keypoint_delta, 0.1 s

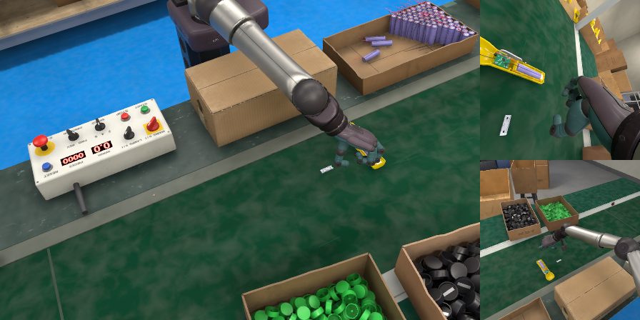R 203 902 747, 2 96 -28, 100 -1 2, 28, tips 16 17 107, 16 76 108, 6 43 74, -10 40 66, -21 39 59. Camera 971, -7 75 66, 100 10 0

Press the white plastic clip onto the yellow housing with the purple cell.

R472514518511497486517498507t500500501i501500500m500500500r500501500l500500500
